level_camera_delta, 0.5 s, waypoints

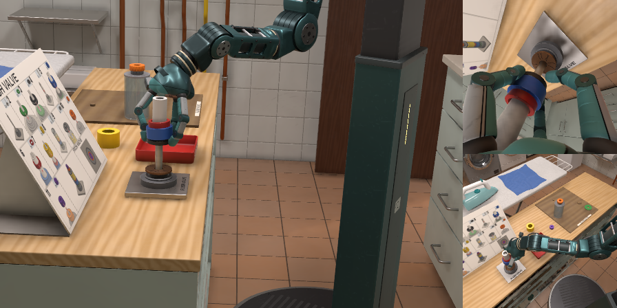R -125 509 1582, -14 92 -36, 97 20 12, 43, tips 0 -35 152, 16 9 148, -31 18 152. Base. Camera 618, 1 32 95, 100 -4 0

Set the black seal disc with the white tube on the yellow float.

R500411501500500500486t500512496i499500499m516491494 B500500500
